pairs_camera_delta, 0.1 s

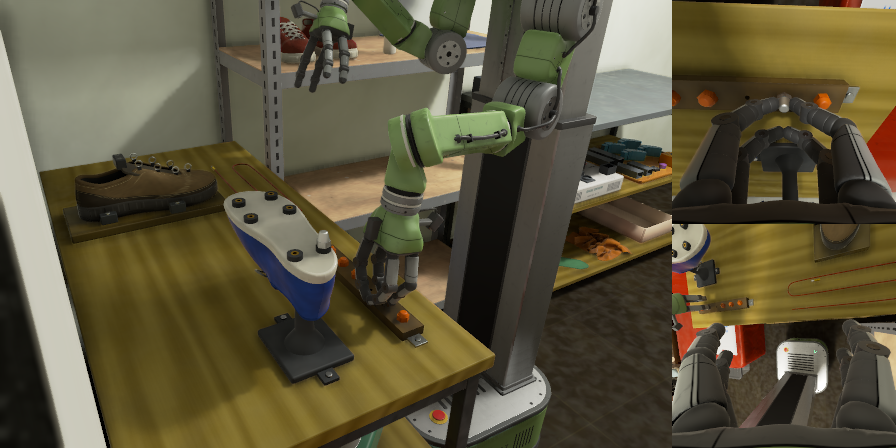R -35 -307 1158, -19 98 0, -45 -9 89, 126, tips 18 -74 147, 18 74 147, -18 74 147, -18 -74 147. L 67 112 859, -18 91 38, 50 41 -76, 9, tips 19 12 146, 18 -13 146, -18 -6 143, -18 6 143. Base. Camera 538, 2 -88 -47

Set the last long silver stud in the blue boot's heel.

R: position x=+0 y=+0 z=+0 | L: position x=-1 y=-7 z=-4 rotation rx=-0.2 ry=-0.5 rz=-0.2 grip=-9 thumb thumb_x=+0 thumb_y=-10 thumb_z=-5 index index_x=+0 index_y=+15 index_z=-7 middle middle_x=+0 middle_y=+7 middle_z=-3 ring ring_x=+0 ring_y=-7 ring_z=-3 | base forward=+0 left=+0 turn_left=+0.0
